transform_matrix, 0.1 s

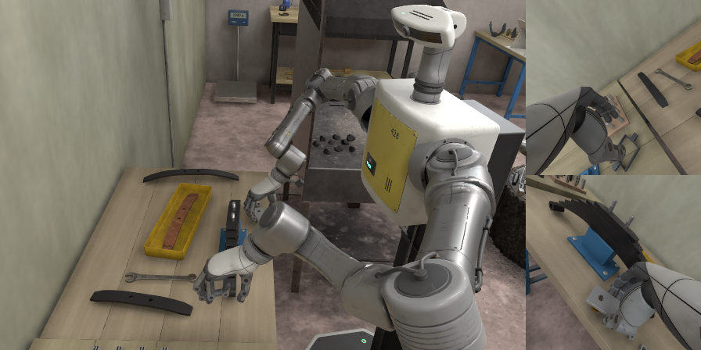R 350 -341 32, 0 0 -100, 99 14 0, 31, tips 15 26 134, 26 73 135, 6 73 135, -11 73 132. L 542 194 233, 0 0 -100, -98 18 0, 50, tips 13 -17 134, 26 -84 135, 7 -84 135, -11 -44 72. Base. Camera 623 850 939, -19 -83 -52, -98 19 5
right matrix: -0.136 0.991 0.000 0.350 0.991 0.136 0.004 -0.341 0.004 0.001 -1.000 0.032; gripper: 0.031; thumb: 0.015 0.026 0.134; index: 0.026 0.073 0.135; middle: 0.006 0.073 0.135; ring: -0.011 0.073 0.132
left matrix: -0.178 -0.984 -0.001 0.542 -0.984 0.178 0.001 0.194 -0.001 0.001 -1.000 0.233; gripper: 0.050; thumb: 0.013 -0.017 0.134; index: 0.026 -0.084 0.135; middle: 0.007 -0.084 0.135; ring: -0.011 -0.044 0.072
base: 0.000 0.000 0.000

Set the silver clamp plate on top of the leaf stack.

right matrix: -0.123 0.992 -0.001 0.353 0.992 0.123 0.004 -0.338 0.004 -0.001 -1.000 0.071; gripper: 0.016; thumb: 0.019 0.069 0.115; index: 0.023 0.048 0.126; middle: 0.006 0.060 0.130; ring: -0.011 0.066 0.129
left matrix: -0.178 -0.984 0.000 0.542 -0.984 0.178 0.001 0.194 -0.001 0.001 -1.000 0.233; middle: 0.007 -0.085 0.135
